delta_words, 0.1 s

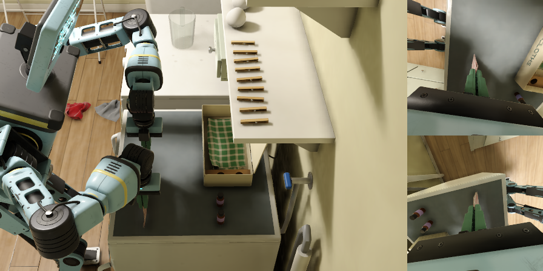R -158 1223 867, 1 100 0, -100 1 -1, 3. L -165 1223 1094, 0 100 0, 100 0 1, 2. Base. Camera 1359, 1 73 69, 100 -2 0

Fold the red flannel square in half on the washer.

R right 17 up 2 tipaway 0 open 3 L right 16 up 2 away 1 tipaway 0 close 2 B500500500
